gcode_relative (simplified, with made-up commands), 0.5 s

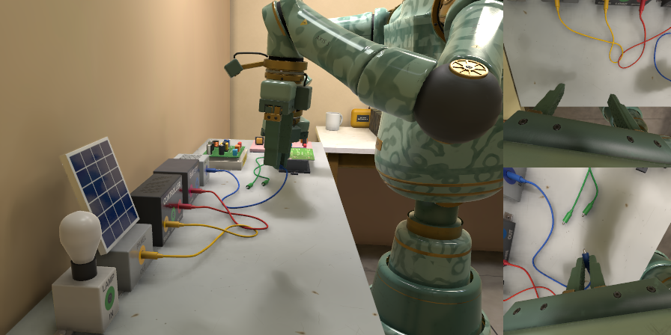R 383 -52 92, 12 -18 -98, -84 -55 0, 10. L 382 305 202, 6 -3 -100, -21 -98 2, 80. Base. Camera 365 1005 358, 8 -96 -26, -100 -9 1

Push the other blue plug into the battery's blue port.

T1 G91 G1 X79.9 Y23.9 Z-14.7 A0.3 B-0.2 C33.3 S0.4
